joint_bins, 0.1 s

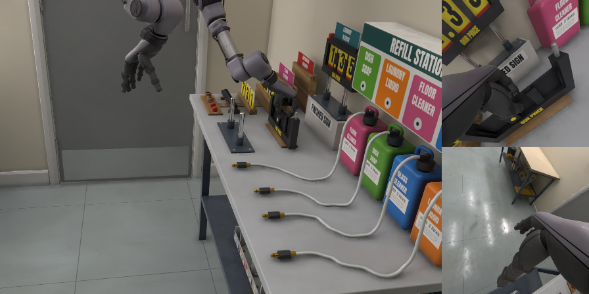R joints 52 -22 18 155 94 -15, 523 16 1025, 22 9 -97, -74 -63 -23, 96, tips 15 -12 123, 26 105 124, 5 106 125, -16 106 122, -40 102 103. L joints 11 17 33 -39 -40 105, 390 557 844, 2 8 -100, -22 -97 -8, 10, tips 15 -34 124, 22 -60 125, 5 -59 126, -11 -40 66, -27 -38 60. Torso joints 716. Base. Camera 1720 -200 1453, -83 32 -45, 33 94 6

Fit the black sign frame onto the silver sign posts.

128 128 127 128 128 128 255 128 128 128 128 128 128 128 128 128 128 128 128 128 128 128 128 128 128 128 128 128 9 128 126 128 128 129 128 128 130 127 128 128 128 128 128 128 128 128 128 128
